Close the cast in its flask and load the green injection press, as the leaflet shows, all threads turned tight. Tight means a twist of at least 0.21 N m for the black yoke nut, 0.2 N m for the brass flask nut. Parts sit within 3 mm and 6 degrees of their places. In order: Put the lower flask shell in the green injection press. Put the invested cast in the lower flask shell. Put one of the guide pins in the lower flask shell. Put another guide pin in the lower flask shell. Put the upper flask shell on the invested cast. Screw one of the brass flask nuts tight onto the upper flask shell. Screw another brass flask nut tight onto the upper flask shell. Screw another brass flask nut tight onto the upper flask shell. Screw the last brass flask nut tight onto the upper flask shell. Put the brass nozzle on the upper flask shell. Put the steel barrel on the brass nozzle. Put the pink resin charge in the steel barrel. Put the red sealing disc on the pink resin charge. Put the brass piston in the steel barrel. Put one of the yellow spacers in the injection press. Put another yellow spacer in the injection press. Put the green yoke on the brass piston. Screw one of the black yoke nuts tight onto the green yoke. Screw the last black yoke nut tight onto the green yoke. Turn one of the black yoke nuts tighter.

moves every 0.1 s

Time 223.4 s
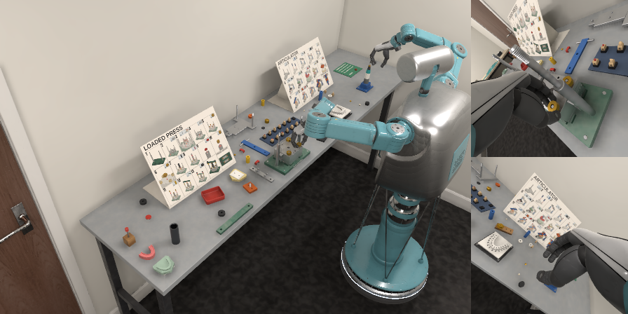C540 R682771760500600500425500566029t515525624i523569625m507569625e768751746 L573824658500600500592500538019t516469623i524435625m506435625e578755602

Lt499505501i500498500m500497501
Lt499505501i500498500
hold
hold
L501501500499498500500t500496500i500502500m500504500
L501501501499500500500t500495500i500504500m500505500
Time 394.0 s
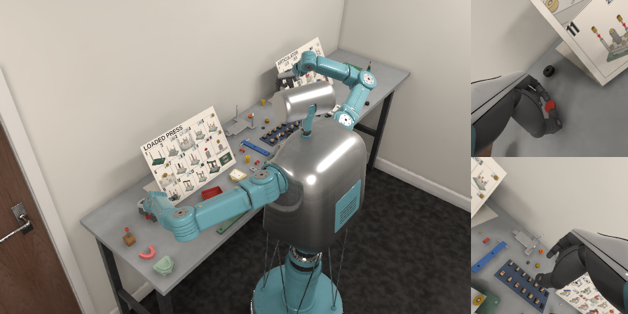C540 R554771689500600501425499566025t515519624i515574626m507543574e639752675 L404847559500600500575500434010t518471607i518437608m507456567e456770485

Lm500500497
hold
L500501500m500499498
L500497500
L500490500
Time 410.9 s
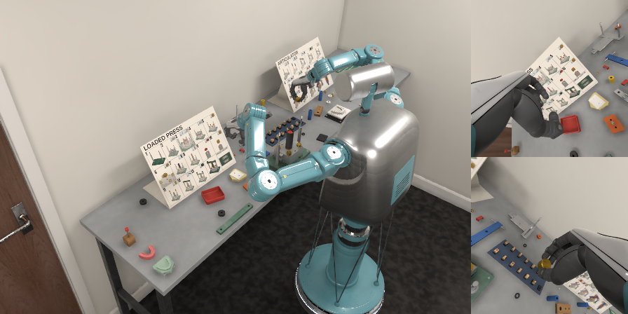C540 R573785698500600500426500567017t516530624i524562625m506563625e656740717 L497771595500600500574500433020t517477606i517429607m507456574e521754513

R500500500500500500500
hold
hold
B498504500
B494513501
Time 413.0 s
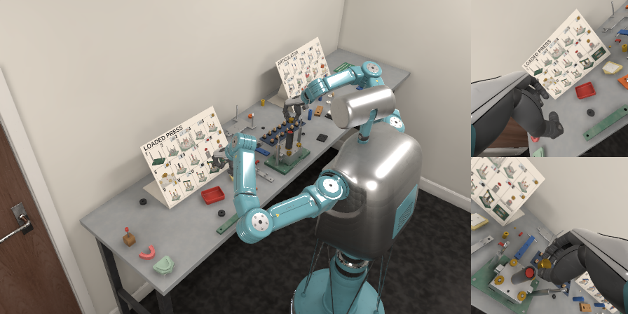C540 R560785655500600500425500566017t516530624i524562625m506563625e643740675 L487771551500600500575500434020t517477606i517429607m507456574e512754469

R500508500
R501517501
R501524502500499500500
R501525501
R500520500
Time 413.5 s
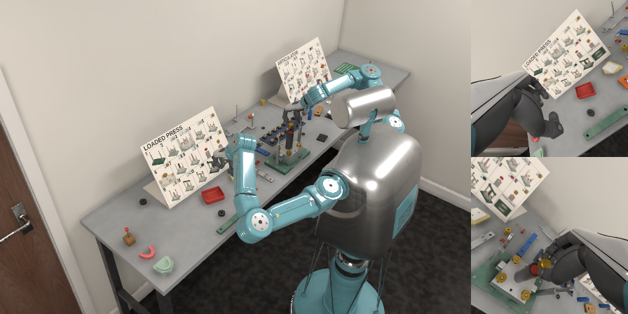C540 R561794655500600500424500565017t516530624i524562625m506563625e643744676 L487771551500600500575500434020t517477606i517429607m507456574e512754468

R500514500
hold
hold
hold
R500501499
R500502499
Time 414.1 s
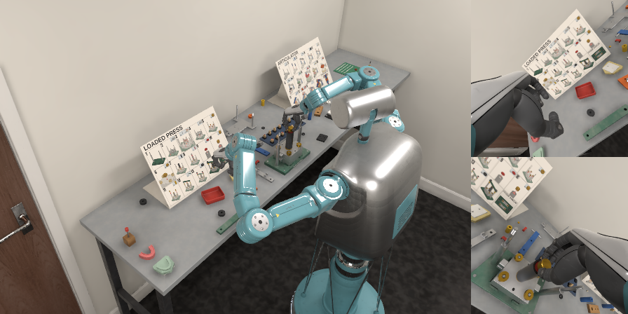C540 R561797655500600500424500565017t516530624i524562625m506563625e643746676 L487771550500600500575500434020t517477606i517429607m507456574e512754468

R500503499
R500503500
R500504500
R500504500
R500503500
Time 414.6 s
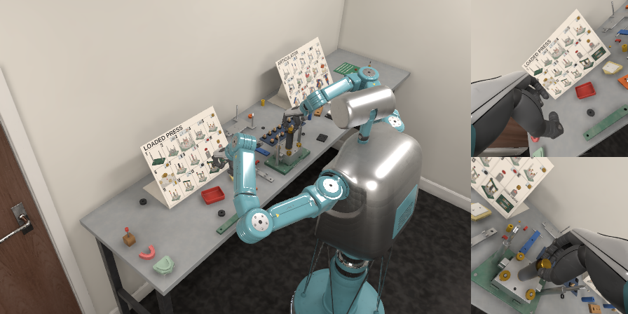C540 R561799655500600500424500565017t516530624i524562625m506563625e643747677 L487771550500600500575500434020t517477606i517429607m507456574e512754468

hold
hold
Rt500509498i499495499m500495498
Rt500503499i500498499m500498499
Rt500499500i500501500m500501500
Rt500499500i500502500
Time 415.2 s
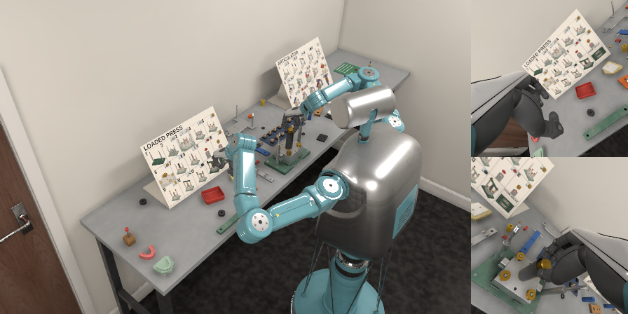C540 R561800655500600500424500565020t515529624i524563625m506564625e643747677 L487772550500600500575500434020t517477606i517429607m507456574e512754468

Rt500499500i500502500m500502500
Rt500498500i500503500m500503500
Rt500494500i500506500m500507500
Rt500494500i500506500
Rt500496500
hold
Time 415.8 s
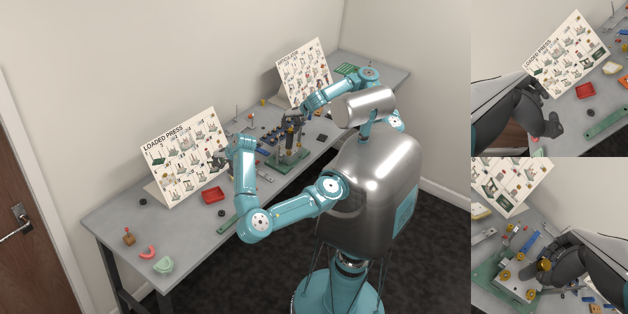C540 R561800655500600500424500565033t515522624i524571625m506571625e643747677 L487771550500600500575500434020t517477606i517429607m507456574e512754468

R500499500
R500491500
R497483500500499500500t500501500
R485480498500494500500i499499500m500499500e492489496
R471483496500488500500t500500501i499500500m500501500e483489495
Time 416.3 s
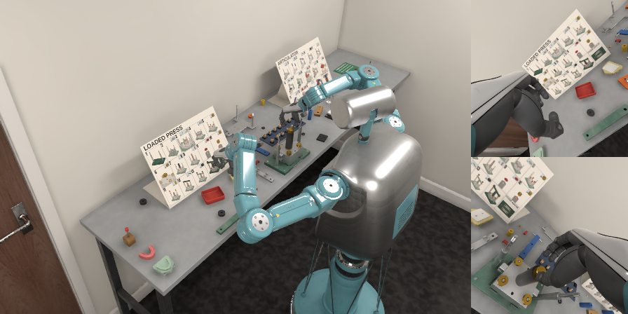C540 R557793654500600500420500561033t515523624i524571625m506571625e642745676 L487771550499600500575500434020t517477606i517429607m507456574e512754468

R459497495500485500500t500499500m500501500
R453512495500484500500i500501500
R452523495500483500500
R453527495500483501500m500499500
R455530495500483501500
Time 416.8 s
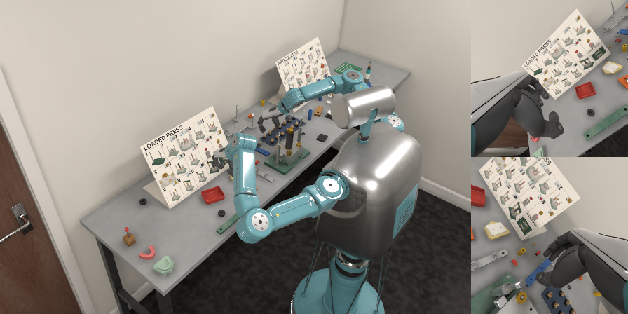C540 R533801651501600500406501535035t515522624i524571625m506572625e625749672 L487772550499600499575500434020t517477606i517429607m507456574e512754468

R457532496500483501500
R459536496500483501500e469522487
R462538496500483501500
R471538497500485500500t500504500i500499500m500498500
R480536497500487500500t500501500m500499500
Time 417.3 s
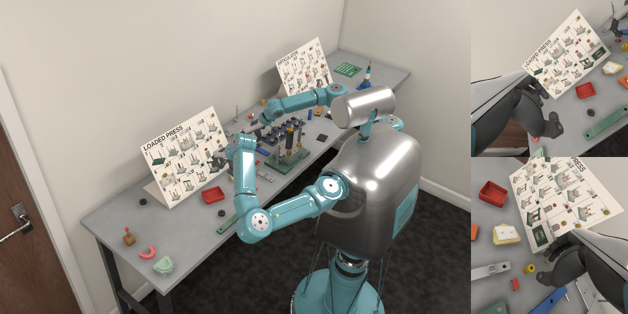C540 R514820649501600500400501506032t515524624i524571625m506570625e609761665 L487772550499600500575500434020t517477606i517429607m507456574e512754468

R490528499500492501500t500504500i500498500m500498500
R496519500t500499500i500499500m500501500
R499509500m500501500
hold
hold
hold
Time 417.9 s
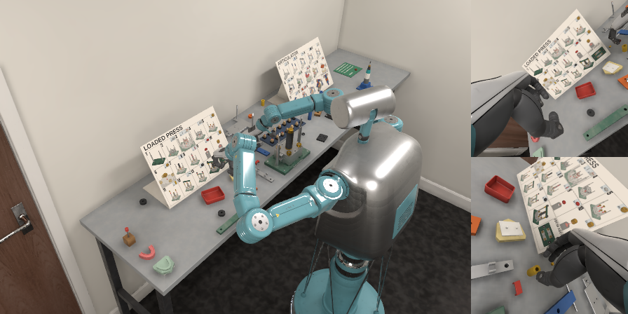C540 R512826649500600500400500501032t515523624i524570625m506571625e606767663 L487771550500600500575500434020t517477606i517429607m507456574e512754468

hold
hold
R500512501501499500500
R500523502
R500526502
R500522501e498509497
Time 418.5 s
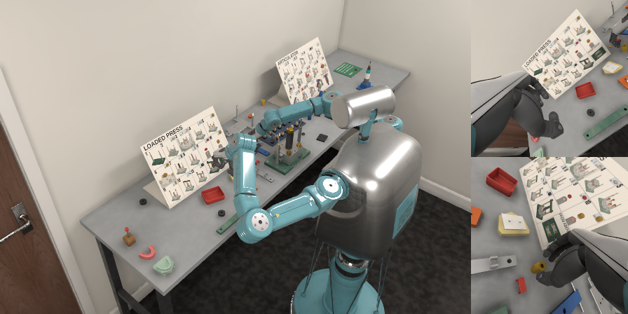C540 R512834650500600500400500500032t515523624i524570625m506571625e606771662 L487772550500600500575500434020t517477606i517429607m507456574e512754468

R500516500e498505498
R500510500
R500505500
hold
hold
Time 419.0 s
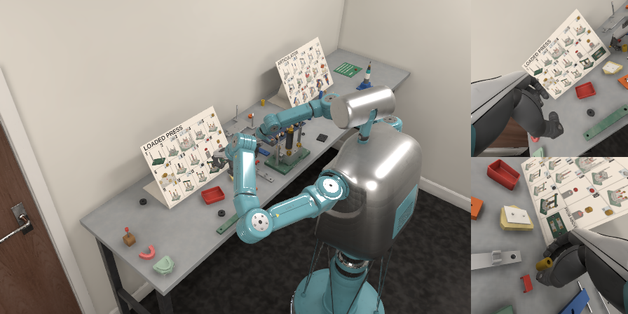C540 R512839650500600500400500500032t515523624i524570625m506571625e605772662 L487771550500600500575500434020t517477606i517429607m507456574e512754468

Rt500503500i500498500m500497500
Rt500505500i500496500m500495500
Ri500496500m500495500
Rt500504500i500496500m500495500
Rt500504500i500496500m500495500
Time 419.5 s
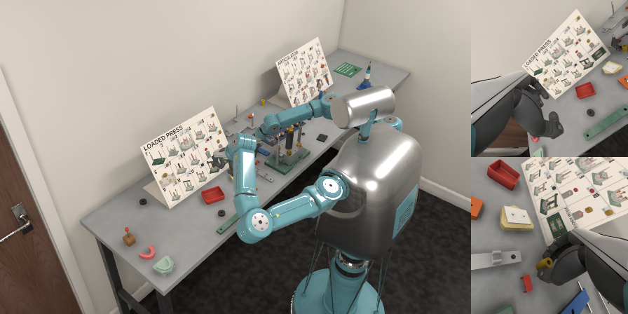C540 R512839650500600500400500500021t515529624i524565625m506564625e605772662 L487771550500600500575500434020t517477606i517429607m507456574e512754468

Rt500504500i500496500m500495500
Rt500504500i500496500m500495500
Rt500504500i500496500m500495500
Rt500499500i500495500m500500499
Rt500501500i500499500m500499499
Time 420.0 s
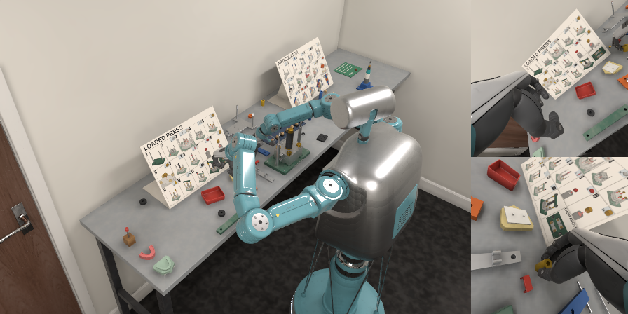C540 R512839650500600500400500500015t515530625i524559626m506560625e605772662 L487771550500600500575500434020t517477606i517429607m507456574e512754468

Rt500507498i500499499m500497498
Rt501512497i499498499m500494499
Rt501510498m500495499
Rt501509497i499496498
Rm499494497
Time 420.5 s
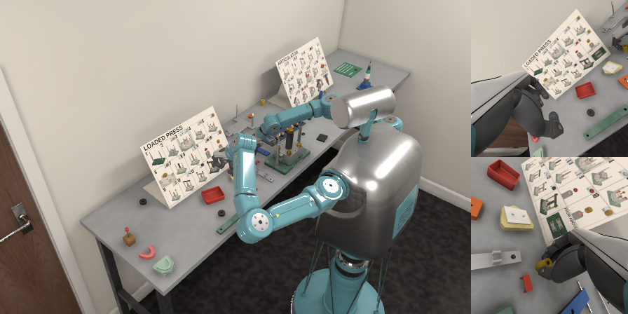C540 R512839650500600500400500500012t515533624i524560625m507559626e605772662 L487771550500600500575500434020t517477606i517429607m507456574e512754468

R500500500
Rt501509497
hold
R500496500
R500489500500501500500
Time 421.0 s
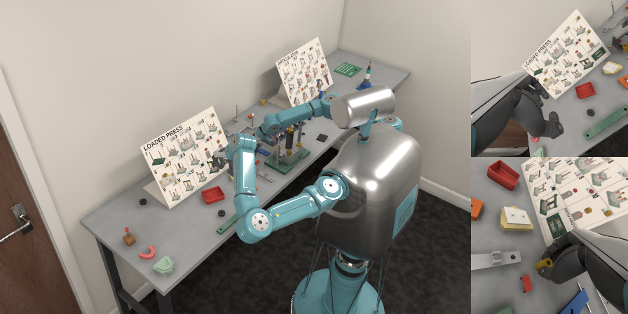C540 R512837650500600500400500501012t516533624i524560625m506558625e605772662 L487772550500600500575500434020t517477606i517429607m507456574e512754468

R503478499500502500500
R508466497500504500500
R514457496500506500500
R519454494500507500500e517470512
R522454493500508500500t500509498i499495499e516469510
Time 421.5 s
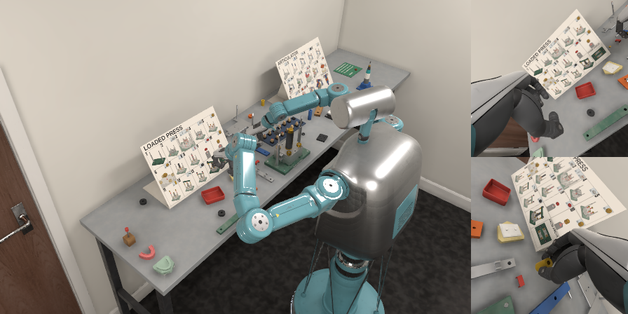C540 R519818648499600501401499510012t516533624i524560625m506558625e611762667 L487771550500600500575500434020t517477606i517429607m507456574e512754468

R523455492499508499500t500511497e516472508
R524456491499507499500t500512497i499494499m500494498e518473507
R526456491500507499500e517473505
R527457491500507500500i499494498e518474504
R528458491500507500500m500493497e519474503
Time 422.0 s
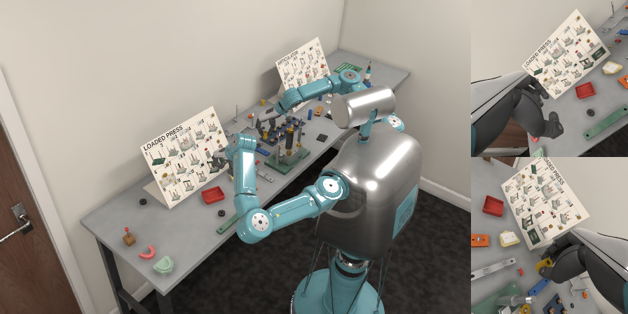C540 R532795643499600500403499523011t515533624i524560625m506559625e621747670 L487772550500600500575500434020t517477606i517429607m507456574e512754468

R529459490500507499500
R531461489500507499500
R529472490499507499500
R523490492499505499500
R514503495500503499500
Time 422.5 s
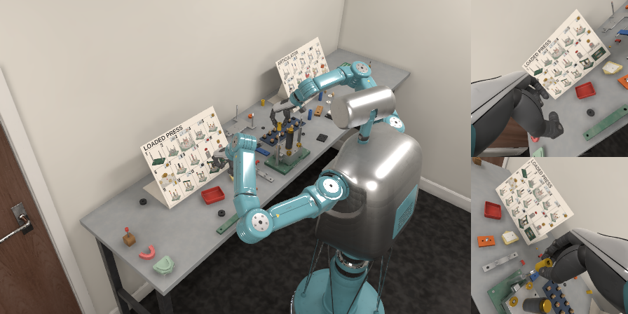C540 R546781638500600500406500534011t515533624i524560625m506558625e630738671 L487771550500600500575500434020t517477606i517429607m507456574e512754468

R505509498
R501508500
hold
R500501500t502512496
hold
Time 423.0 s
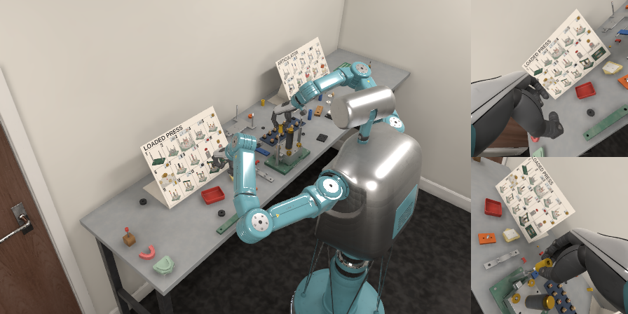C540 R547784638501600501406500535011t515533624i524560625m506558625e630739672 L487771550500600500575500434020t517477606i517429607m507456574e512754469

hold
R499501500500500501500
R498502501501500502500
R498504501502500502500
R499505501
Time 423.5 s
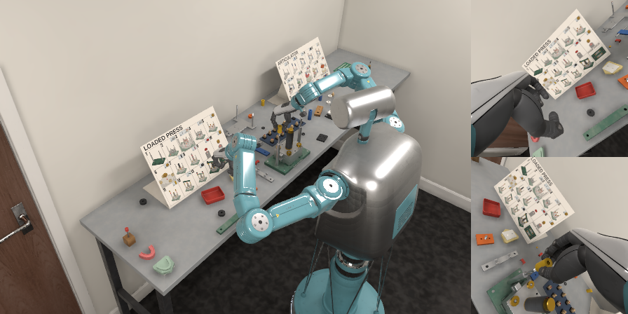C540 R546785639498600502406498535011t515533624i524560625m506558625e630739672 L487771550500600500575500434020t517477606i517429607m507456574e512754469

R500505500
R501506500
R500506500
R500506500
R500505500
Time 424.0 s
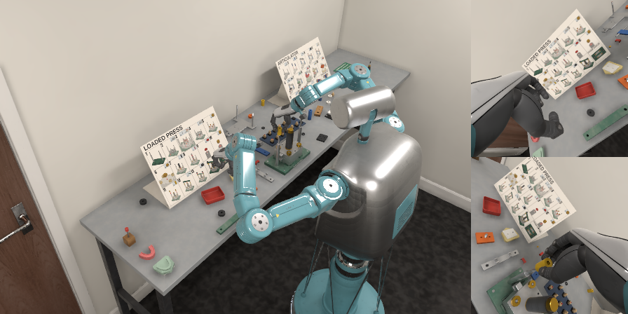C540 R546788639498600502406498535011t515533624i524560625m506558625e630741672 L487772550500600500575500434020t517477606i517429607m507456574e512754469

R500506500
R500506500
R500506500
R500505500
R500505500e500500500
